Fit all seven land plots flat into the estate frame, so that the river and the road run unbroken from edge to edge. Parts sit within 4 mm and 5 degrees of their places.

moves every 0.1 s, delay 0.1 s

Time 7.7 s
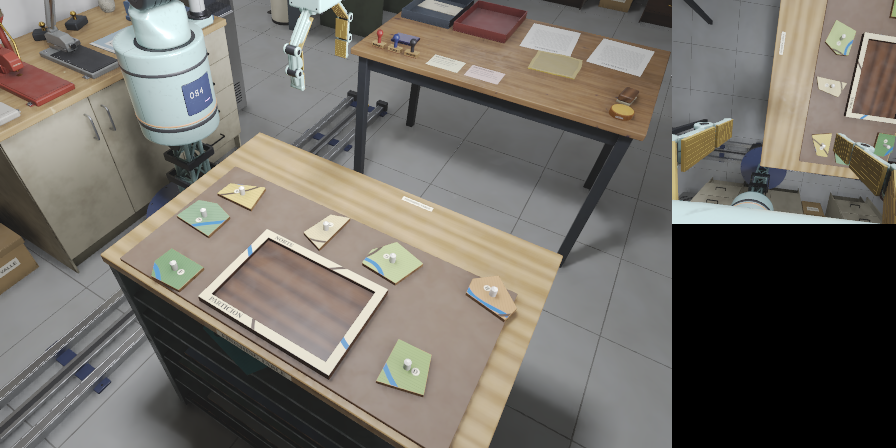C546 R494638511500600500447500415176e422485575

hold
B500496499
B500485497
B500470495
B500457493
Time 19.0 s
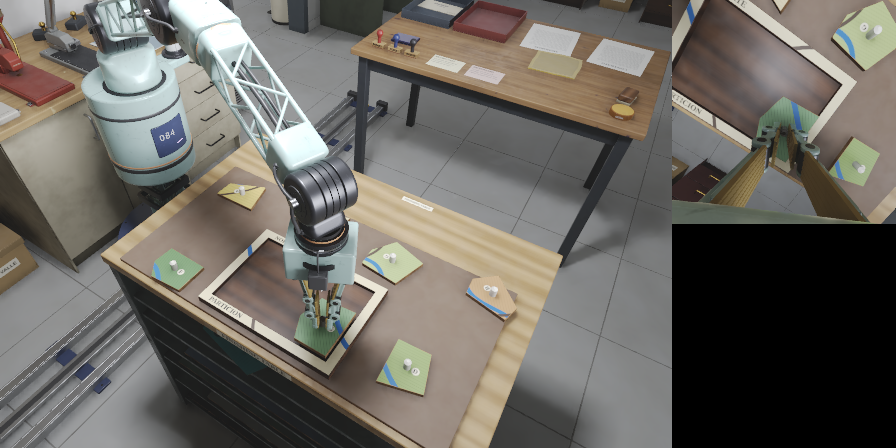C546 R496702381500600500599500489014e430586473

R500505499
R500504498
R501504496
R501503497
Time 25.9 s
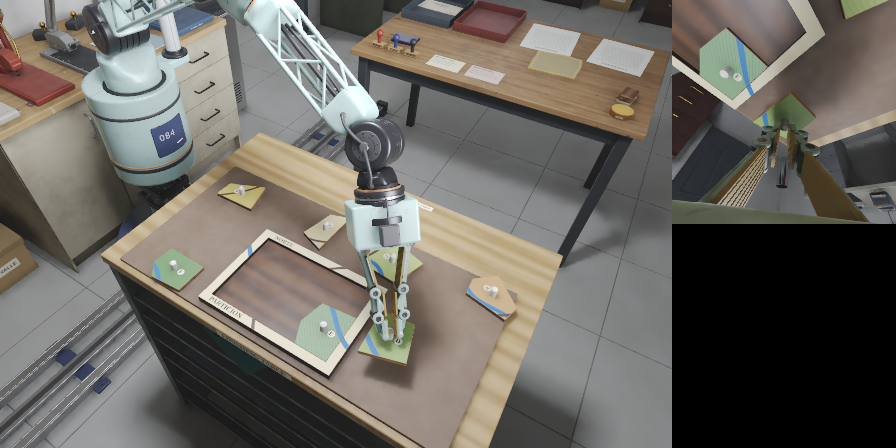C546 R526691372511583446598498518014e444573492

R459500536
R459500536502502502500
R459500536502502502500
R459500536
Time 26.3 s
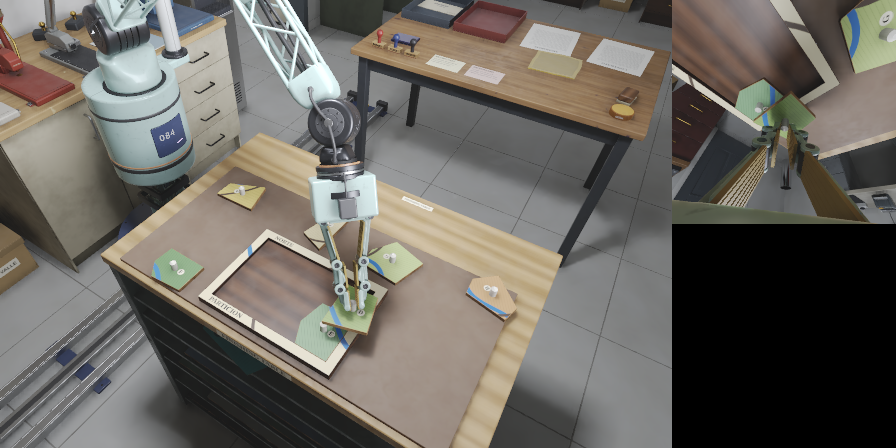C546 R509691388511583446599498517014e434553501

R459500535503503503500
R459501535
R460501536502502502500
R459501536502502502500
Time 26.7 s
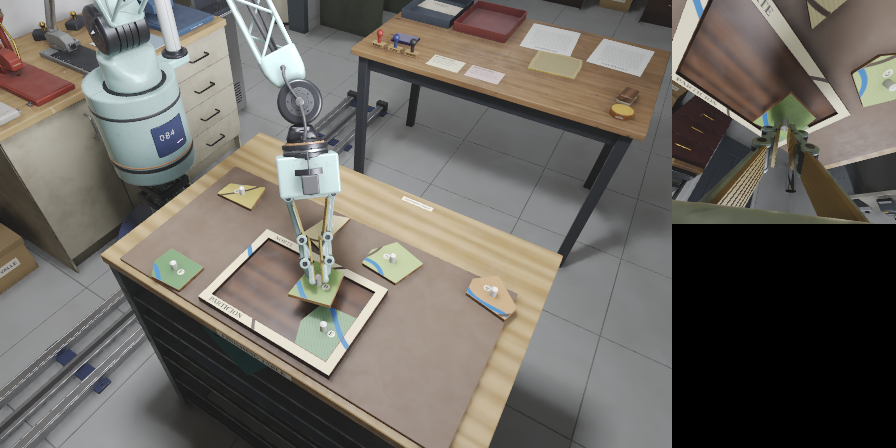C546 R491691404509584446599499515014e426539509

R459501536502502502500
R460501535
R460502534501502502500
R465507530
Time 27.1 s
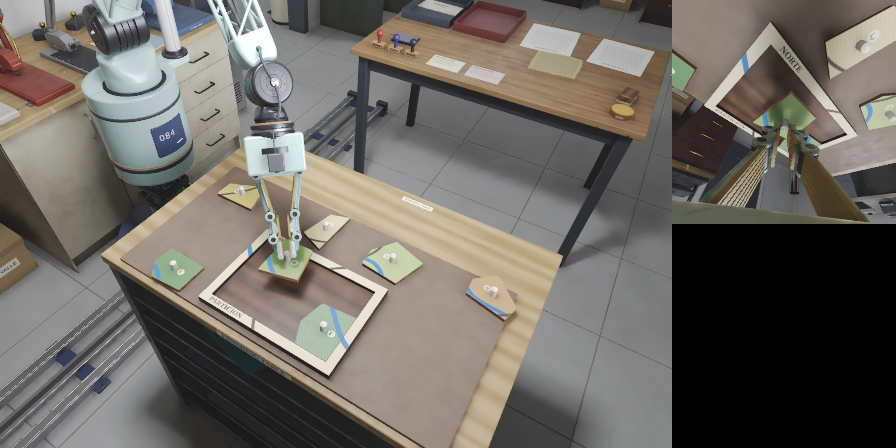C546 R474691420509584446599498514014e418527516

R472514524
R482520514
R492522504
R498517500501501501500
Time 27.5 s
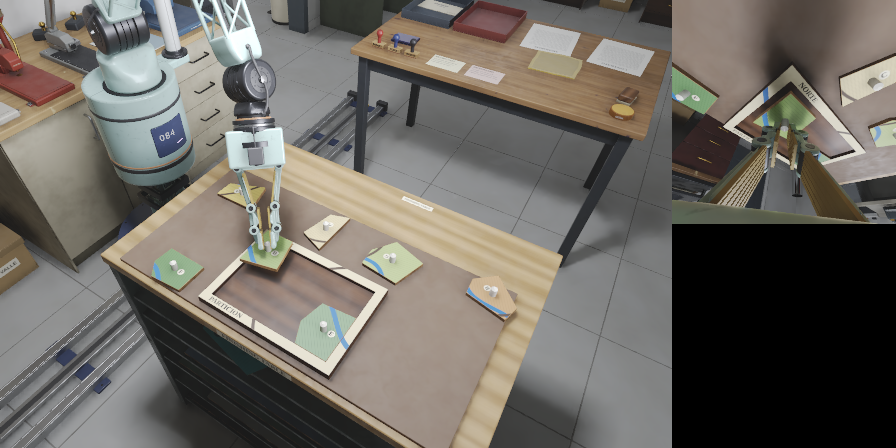C546 R464697429508584447599499513014e415524519

hold
hold
hold
hold
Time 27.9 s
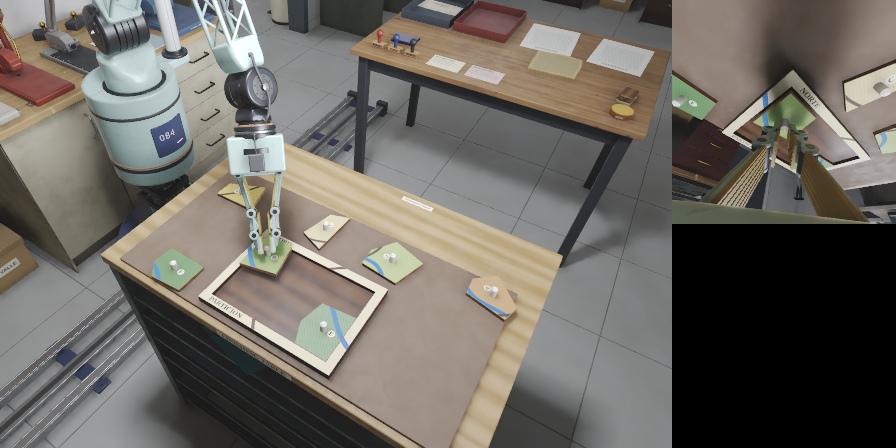C546 R463700429507585447599500513014e417526517

hold
R500501500
R500503499
R500505499
R500506499
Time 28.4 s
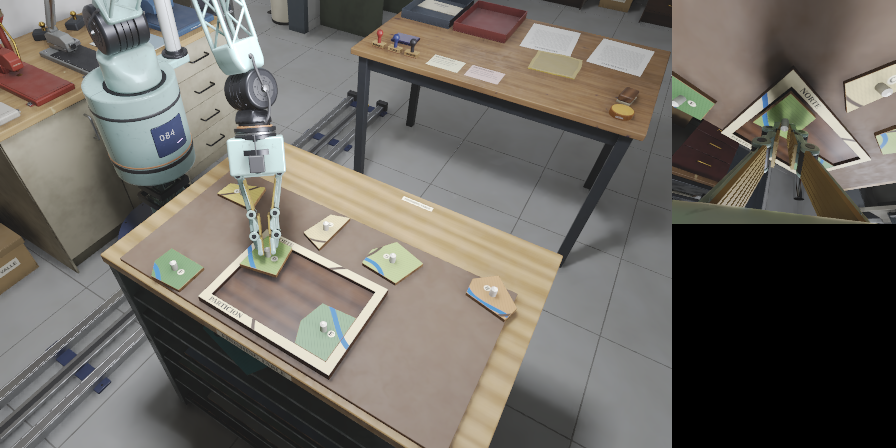C546 R463701428507585447599500513014e417527516

R500505500
R500504502
R499503504
R499503504
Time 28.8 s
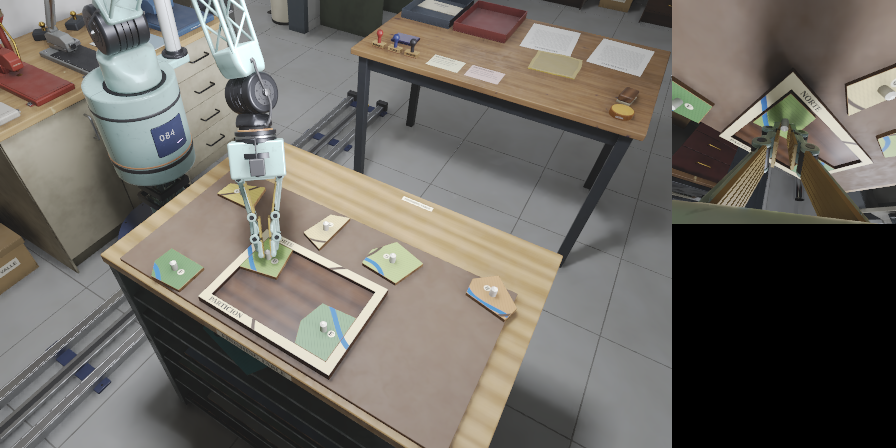C546 R463703429507585447599500513014e418528515

R500503502
hold
hold
R500500500500501500526
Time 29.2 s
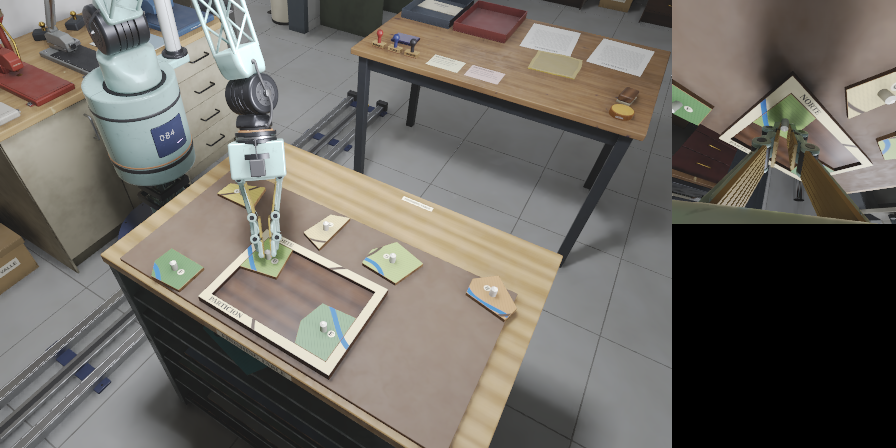C546 R463704430507585447599500513014e419528515

hold
R500500500500500500500
hold
hold
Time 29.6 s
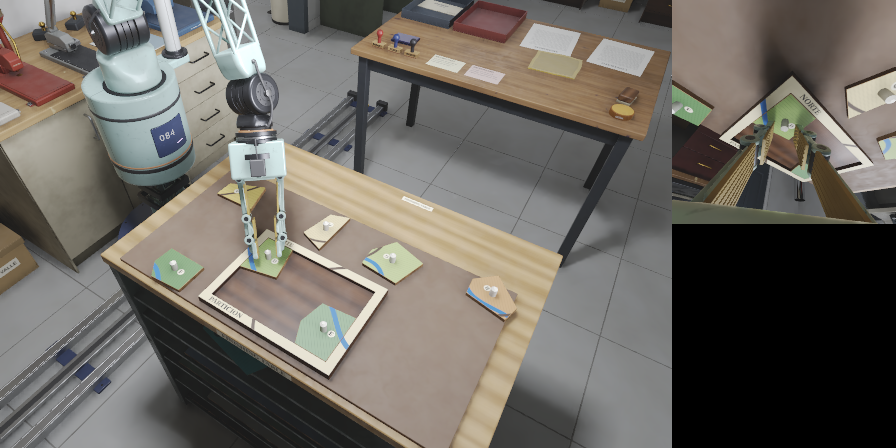C546 R463704429506585447599500512040e419529515

hold
R503486502
R509474506500501500500
R521475516
R532488522501502501500
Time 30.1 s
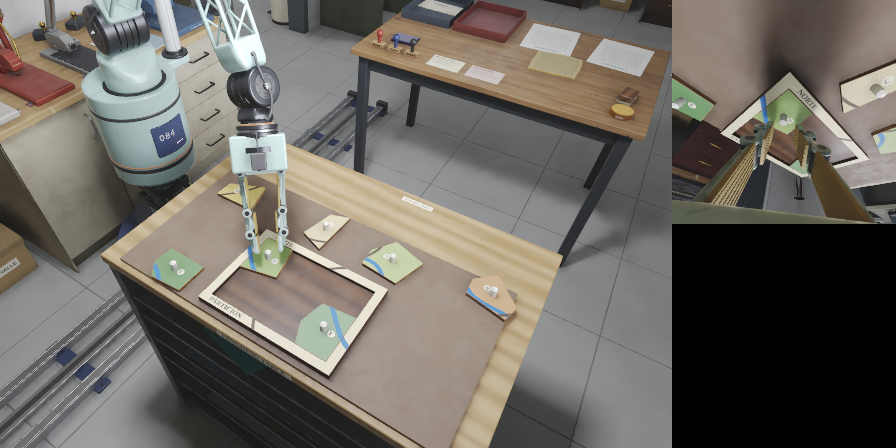C546 R465698431507584447599500512040e417525519

R527497519504503501500
R518500513507502501500
R512501508508500500500
R512501508509500500500
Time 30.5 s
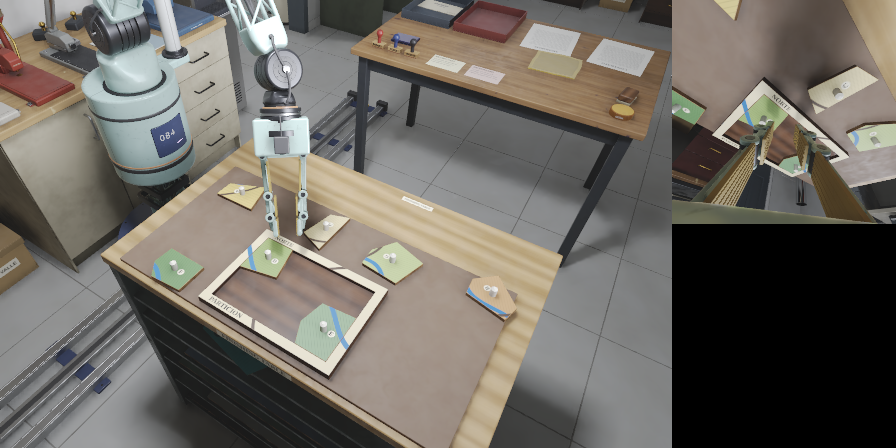C546 R476695439504587451600501508040e422524525

R512501508509501500500
R513501509510501500500
R514501510511501500500
R515501511512501500500
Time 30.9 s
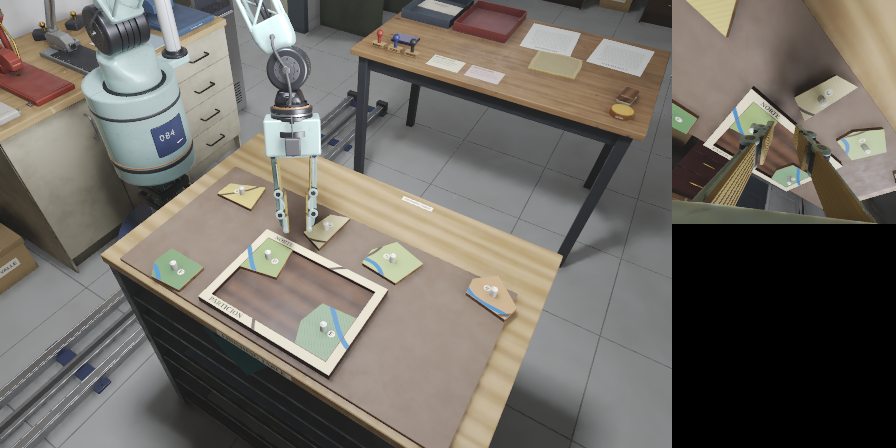C546 R481695442502593463600501507040e423526524

R516502512513500500500
R517501512514500500500
R517501512515501500500
R520502515515501500500
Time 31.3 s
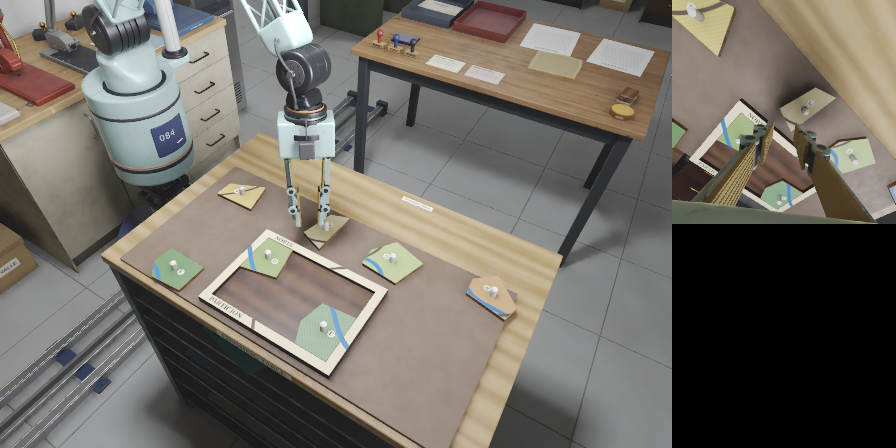C546 R488695448501598480600500506040e425529521

R523502517514501500500
R517502512510501500500
R506501504
hold
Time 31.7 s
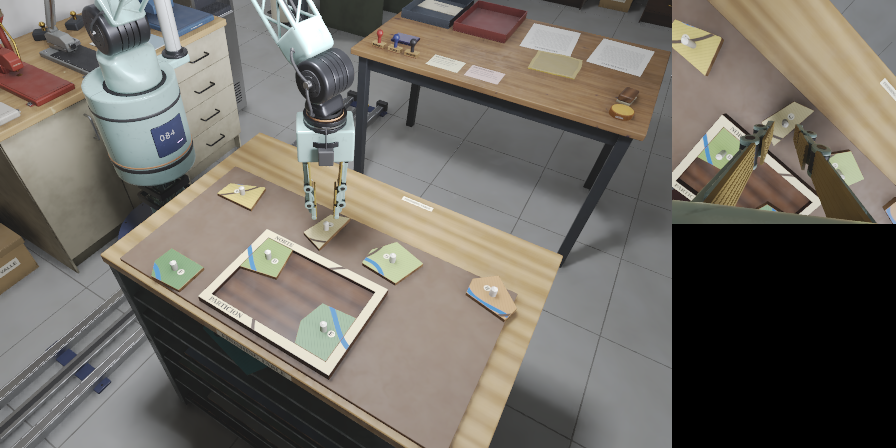C546 R497696454499600498600501505040e430536516

R499500500
R500501500
R500511500
R500523500
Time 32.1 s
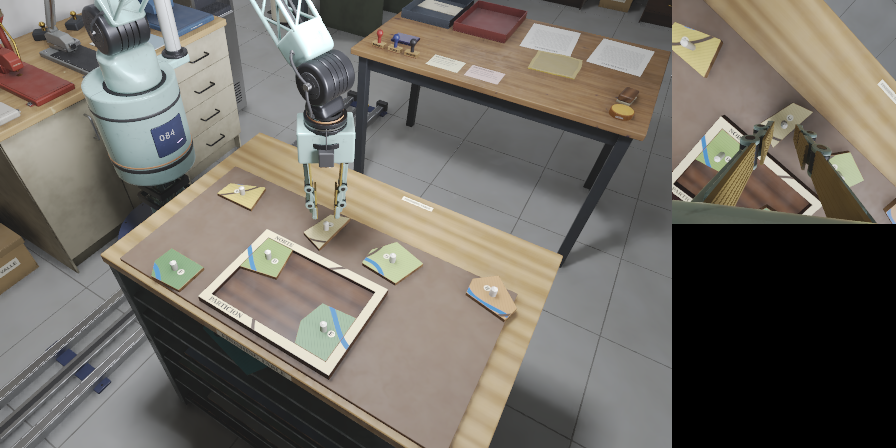C546 R497696454500600499600500505040e430536516

R500528500
R499522500
R499513500
R500504500500500499500
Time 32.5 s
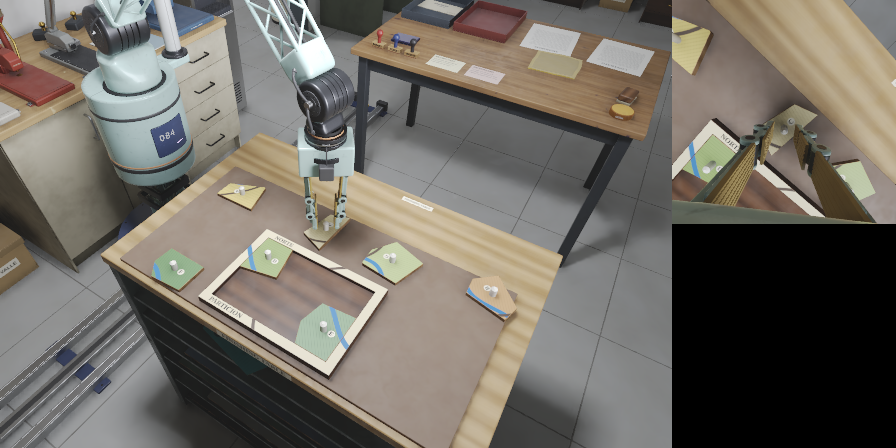C546 R497706454500600500600500505040e433541513

hold
hold
R500501500500500500460
R500500500
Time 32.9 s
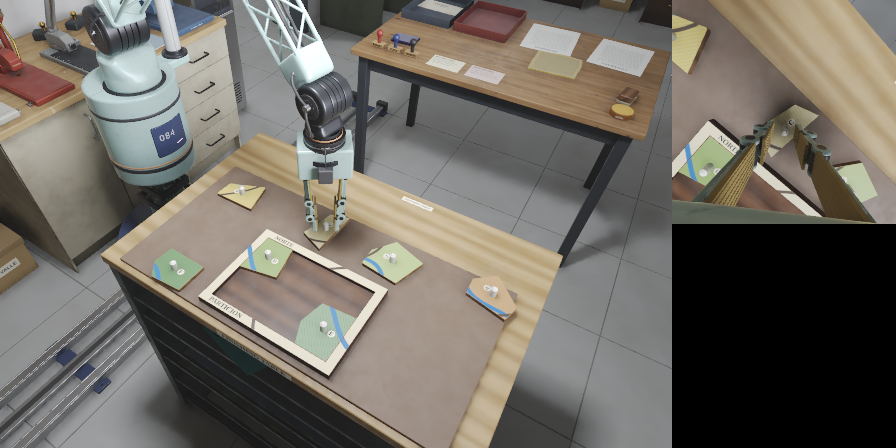C546 R497707454500600500600500505040e433541512

hold
hold
hold
hold
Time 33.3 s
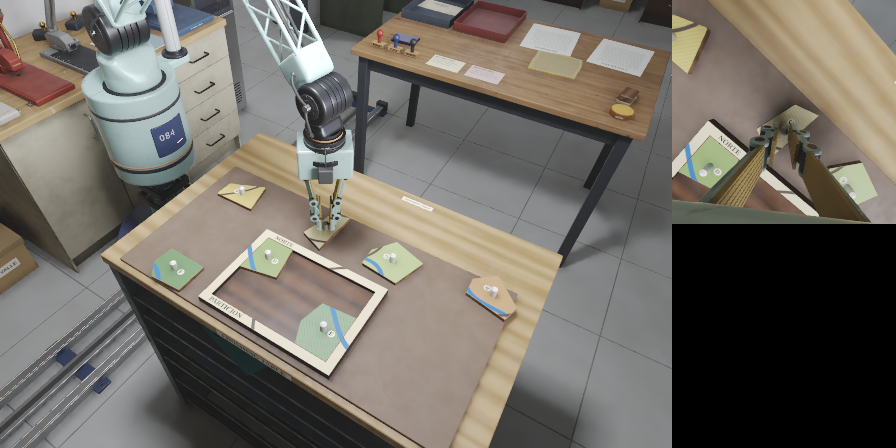C546 R497707454500600500600500505014e433541512

hold
hold
R500485499
R498470496500502500500
R493464483500511500500
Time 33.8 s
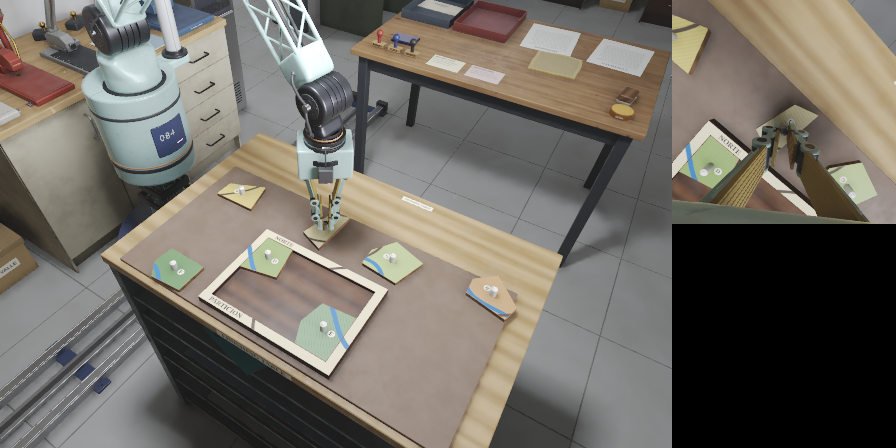C546 R497705454500600500600500505013e432540513

R488473469501520500500
R483485458501528500500
R481494453500532500500
R480501451499534501500
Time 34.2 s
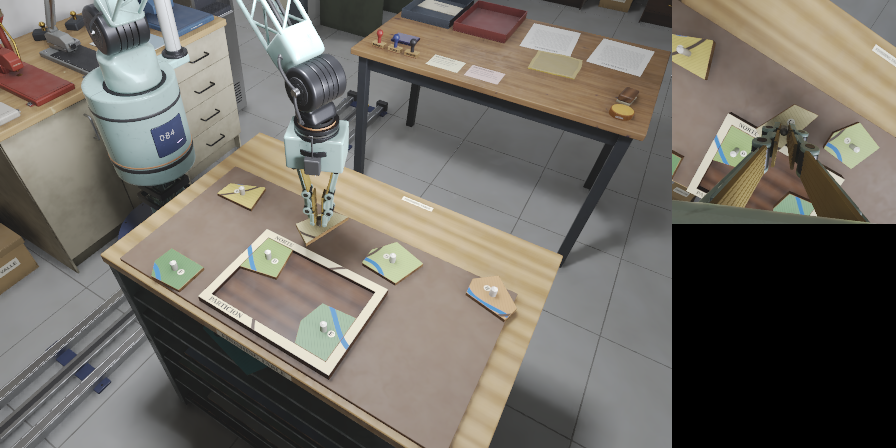C546 R492692442501600500597500477013e426537510

R480502452499534501500
R480500452499534500500
R480500452498533500500
R480501452498533500500
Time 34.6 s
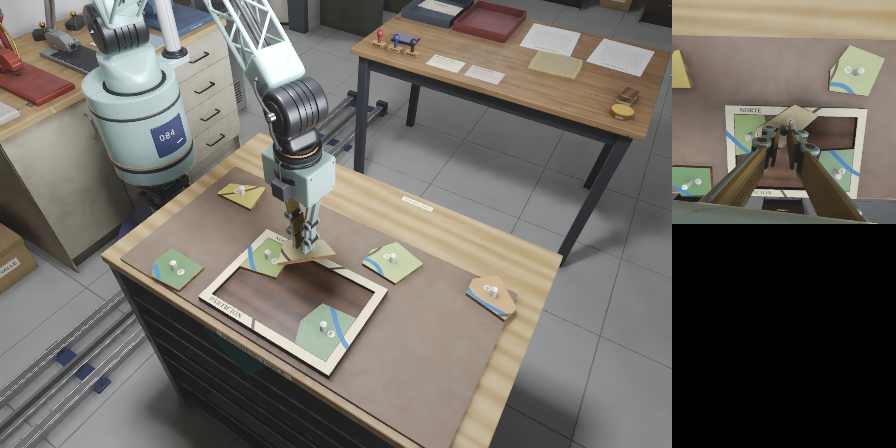C546 R484692421500600502573501432013e421545498

R480501453498533501500
R481502453498532500500
R482503456499529500500
R485509464498520500500
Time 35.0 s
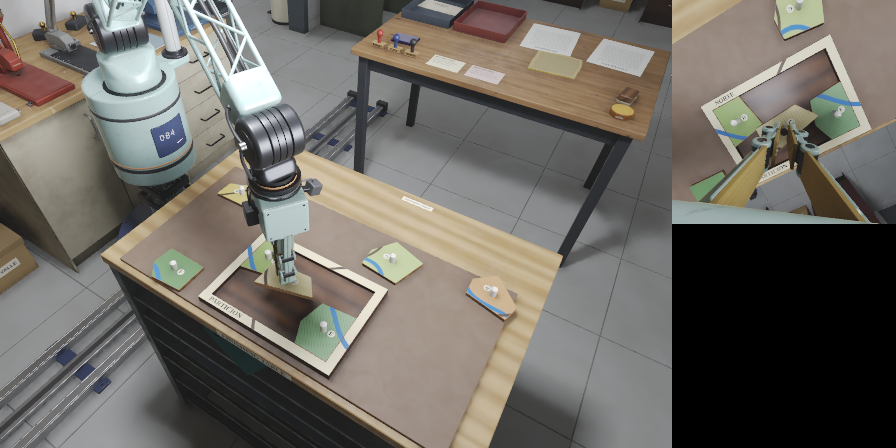C546 R475693400500600501531501405013e417553486

R489516473498510500500
R495519485
R498518495
R500511501
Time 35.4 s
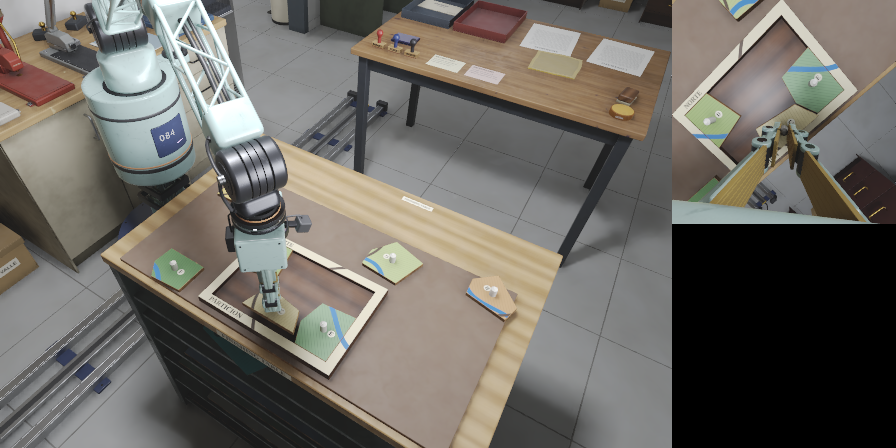C546 R470698388500600501511501401013e415562478

R501504501499500500500
hold
hold
hold
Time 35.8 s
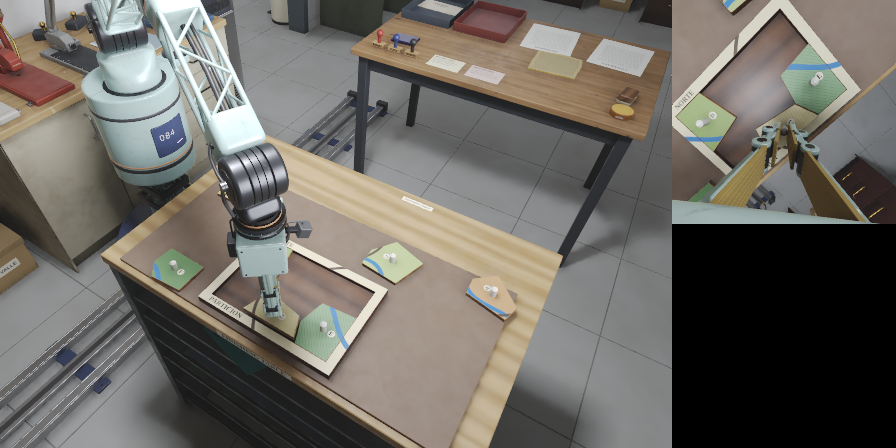C546 R470701388500600500512500401013e415562478

R500502500
R500504501
R500506501
R500505500
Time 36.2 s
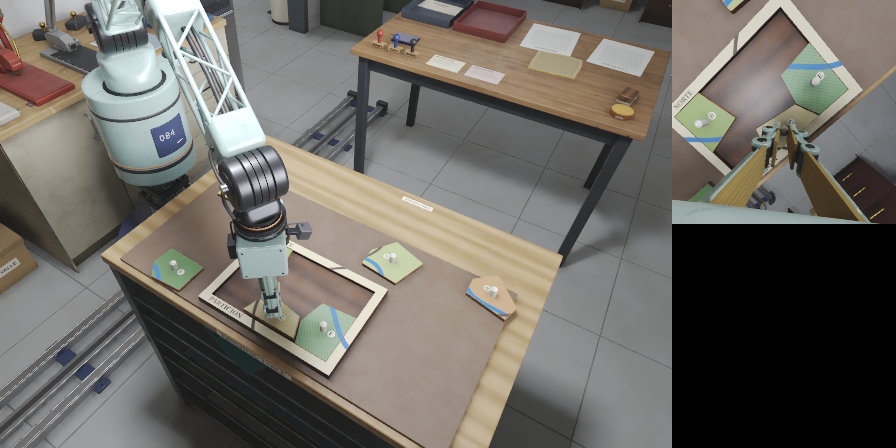C546 R470702388500600500512500401013e415563477

R501505498
R501504496
R501503496
R500502498
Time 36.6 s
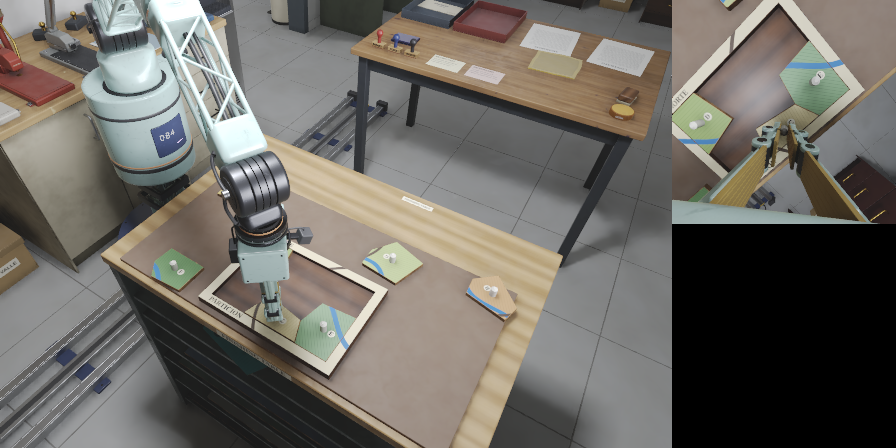C546 R471705387500600500512500401013e416565476

hold
hold
R500501500500500501526
hold
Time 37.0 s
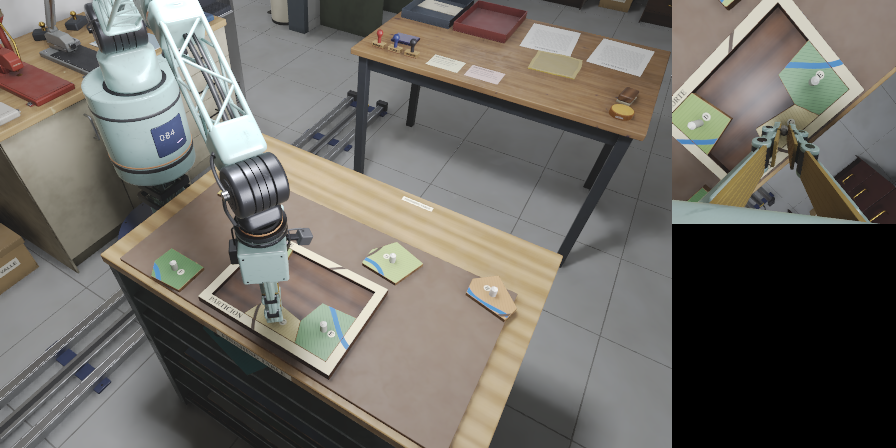C546 R471705387500600500512500401013e416565476

hold
hold
hold
hold
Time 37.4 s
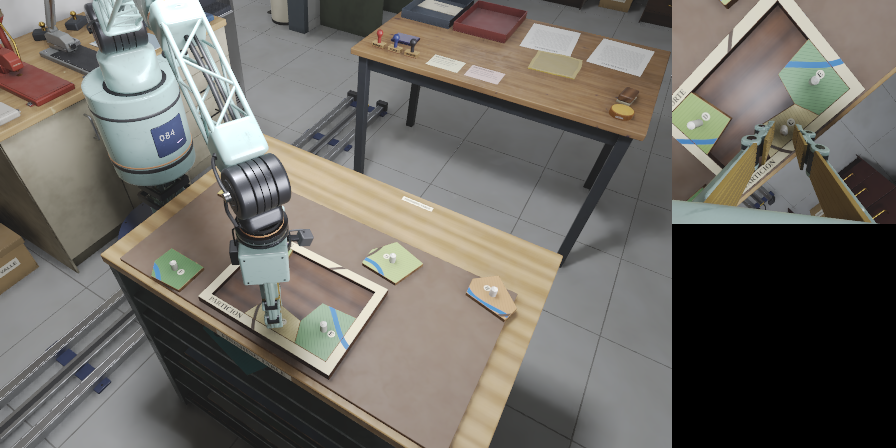C546 R471705387500600500512500401039e416566476

hold
hold
R503484501
R508471504
R521471514500501500500
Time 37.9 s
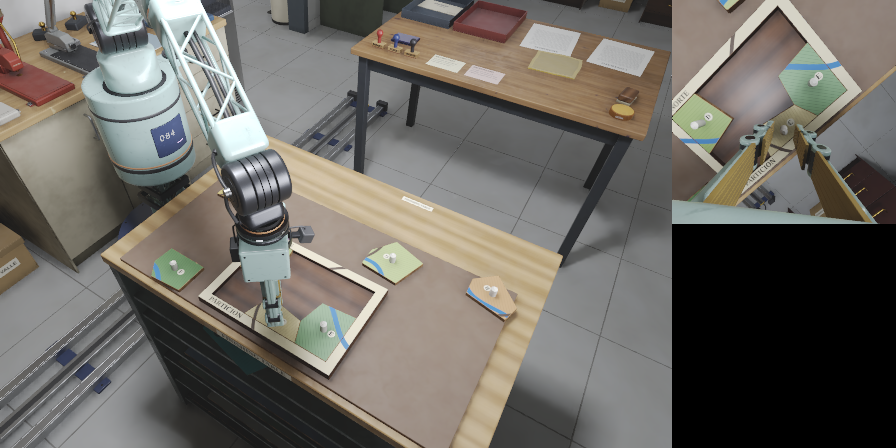C546 R472701387500600500512500401040e416565477

R535486522
R544496527
R546498528
R546501527500501500500
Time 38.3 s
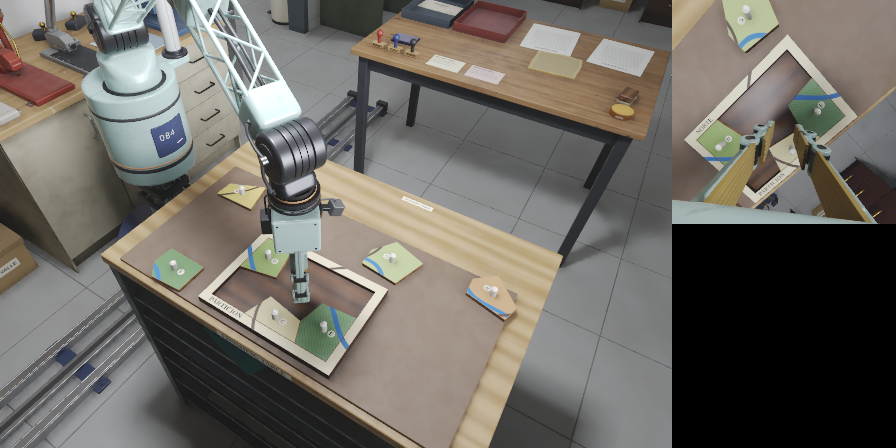C546 R487694397499600500511500401040e422561483

R545502527
R544502527
R544502527501501499500
R545501528
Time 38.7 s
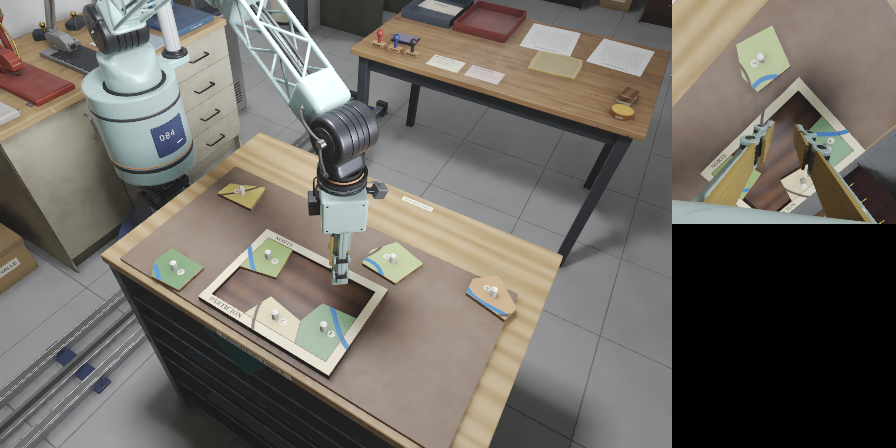C546 R507695409499600500509500400040e434564490

R545501527
R544501527500501499500
R543502526
R538501524
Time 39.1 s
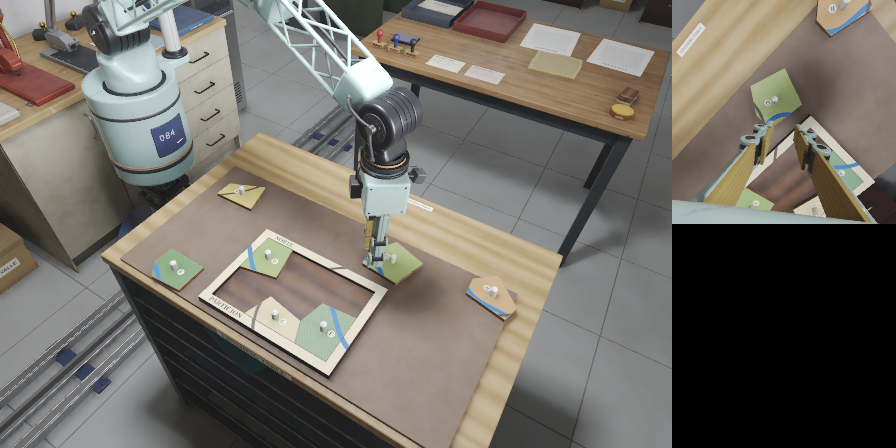C546 R526696421499600500508500400040e445570497

R530501518
R516501510
R505500503
hold
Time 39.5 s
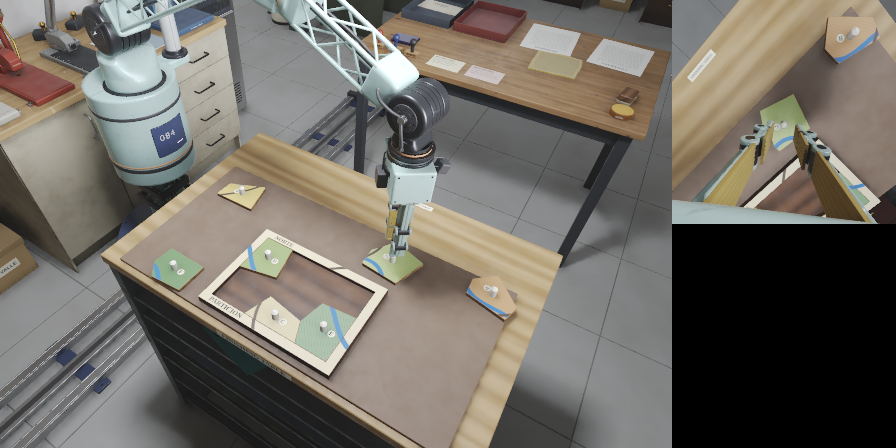C546 R537696428499600500508500400040e453574501

hold
R500514500
R500526500
R500529499
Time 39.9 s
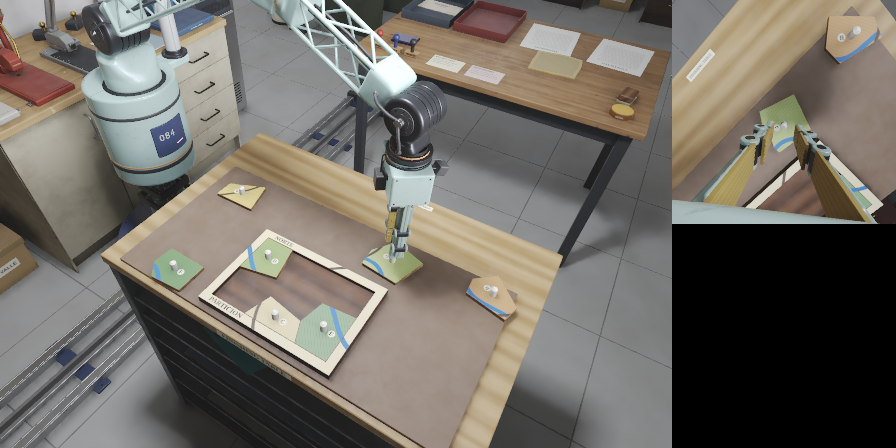C546 R537699428500600500508500400040e452575501

R499520500
R500510500
R501504500
hold
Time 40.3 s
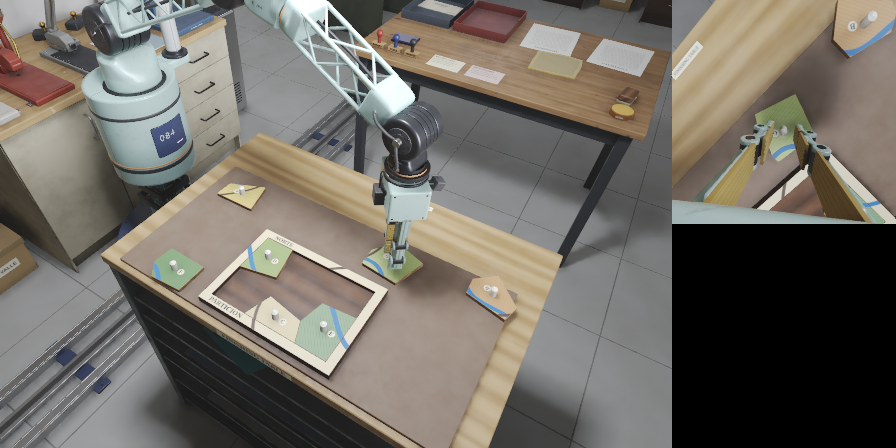C546 R537707428500600500508500400040e454579499

hold
R499500500500500499460
hold
R500500500500500500500
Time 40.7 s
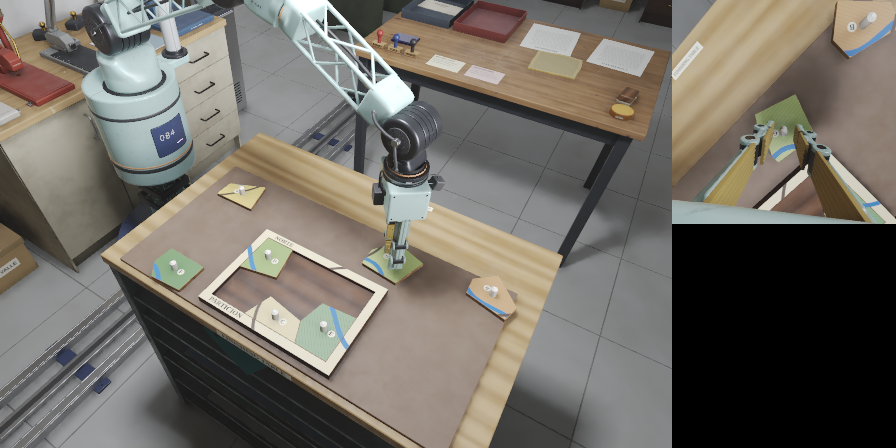C546 R536707428500600500508500400037e454578499

R501500500
hold
hold
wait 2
R498483500500501500500
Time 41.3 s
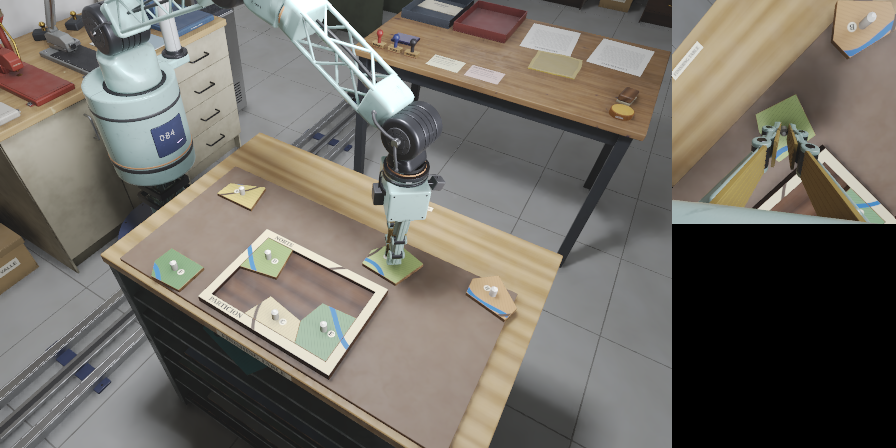C546 R537707428500600500508500400014e454578499

R494467499500504500500
R481463495500515500500
R469474491501528500500
R462486490501536500500
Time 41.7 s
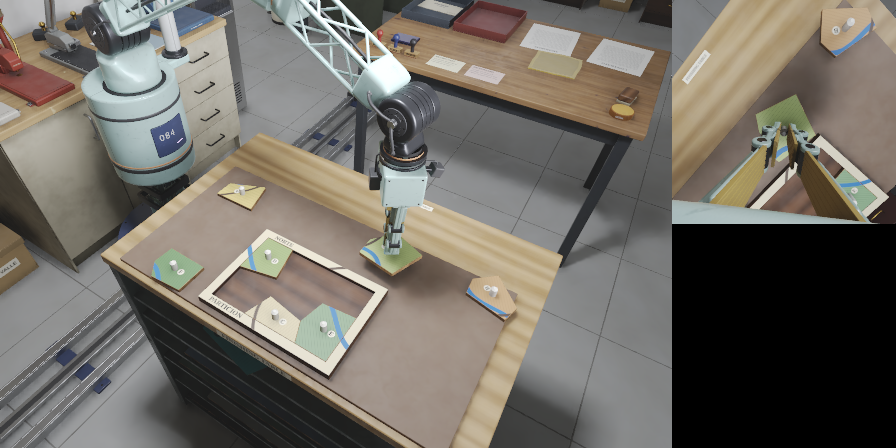C546 R533696427501600499497499400014e450570501

R461493490501539500500
R462500490501540501500
R462500490501540502500
R463499491501540502500
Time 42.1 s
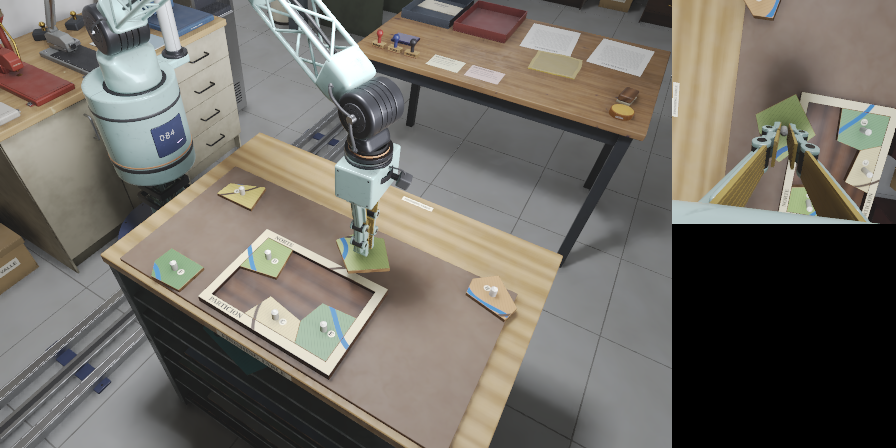C546 R516693422502600500443501418014e439560499

R462500491500540501500
R462500490500540501500
R462499490500539501500
R463500490501540501500
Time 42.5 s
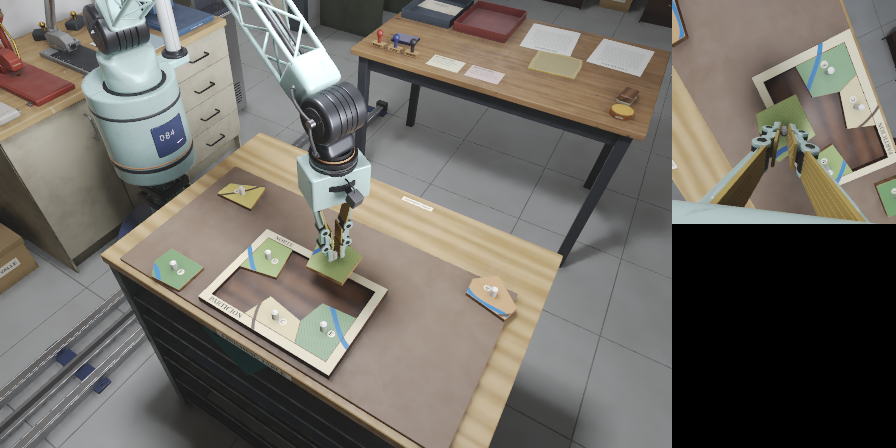C546 R500693418501600499406501467014e430553497

R462499491501540501500
R462499491500540501500
R462500491500540501500
R462499490500540501500
